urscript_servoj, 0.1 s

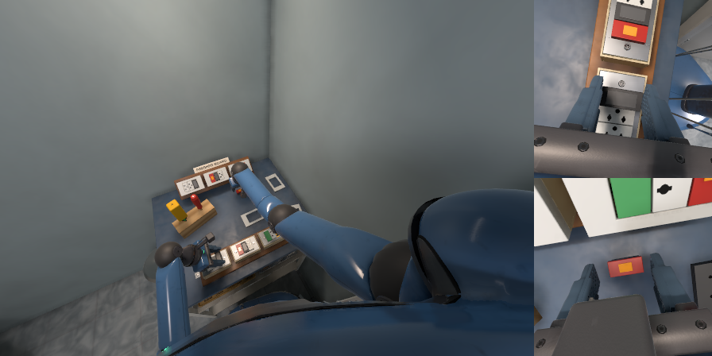R joints -16 39 46 -2 -65 6, 703 -40 61, 34 6 -94, 18 -98 0, 62. L joints 0 -15 122 30 -100 107, 356 105 96, 8 -49 -87, -99 -17 0, 46. Torso joints 750. Base. Camera 103 -22 850, 60 -18 -78, -28 -96 0
servoj([-0.2870, 0.6847, 0.7956, -0.0393, -1.1329, 0.1114]) # right
rq_move(88) # right
servoj([-0.0014, -0.2584, 2.1212, 0.5239, -1.7415, 1.8620]) # left
rq_move(131) # left
set_torso([0.750])
set_base([0.000, 0.000, 0.0000])

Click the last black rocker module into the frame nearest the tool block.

servoj([-0.2870, 0.6838, 0.7977, -0.0393, -1.1339, 0.1114]) # right
servoj([-0.0011, -0.2666, 2.1115, 0.5211, -1.7221, 1.8599]) # left
rq_move(155) # left
